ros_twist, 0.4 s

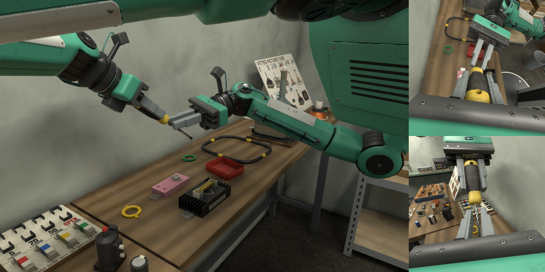R 492 175 191, 0 99 -14, 99 2 12, 15. L 487 230 229, 9 -76 -64, -98 -18 7, 31. Camera -116 492 414, 78 -51 -35, -55 -83 0

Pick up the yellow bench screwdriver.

right_twist: {linear: {x: 0.000, y: -0.006, z: 0.003}, angular: {x: 0.00, y: 0.00, z: 0.00}}
right_gripper: {position: 0.030}
left_twist: {linear: {x: 0.000, y: 0.000, z: 0.000}, angular: {x: 0.00, y: 0.00, z: 0.00}}
left_gripper: {position: 0.000}
